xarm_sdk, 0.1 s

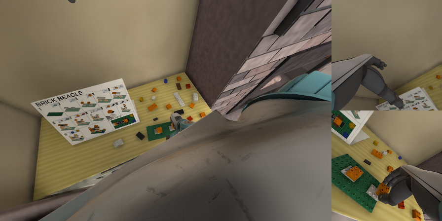R 274 -204 779, 0 0 -100, 95 -31 0, 26, tips 15 25 124, 24 66 125, 6 66 125. L 542 -30 1323, 0 0 -100, -100 0 0, 96, tips 15 12 123, 21 -106 124, 4 -106 125. Base. Camera 100 -33 1416, 40 -25 -88, -53 -85 0
right.set_servo_cartesian([274.1, -204.3, 778.7, 179.9, -0.1, 71.8])
right.set_gripper_position(227)
right.move_thumb(14.9, 25.2, 124.2)
right.move_index(23.8, 65.6, 125.4)
right.move_middle(6.2, 66.2, 124.8)
left.set_servo_cartesian([542.1, -30.2, 1322.9, 180.0, -0.1, -90.0])
left.set_gripper_position(850)
left.move_thumb(15.2, 12.0, 123.1)
left.move_index(21.2, -105.7, 124.2)
left.move_middle(4.1, -106.2, 125.3)
base.move(0.0, 0.0, 0.0)

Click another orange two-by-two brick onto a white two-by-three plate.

right.set_servo_cartesian([274.2, -204.3, 768.7, 179.9, -0.2, 71.8])
right.set_gripper_position(99)
right.move_thumb(18.1, 53.6, 114.6)
right.move_index(21.7, 50.7, 120.5)
right.move_middle(5.6, 53.4, 119.8)
left.set_servo_cartesian([542.1, -30.7, 1322.8, 180.0, -0.1, -90.0])
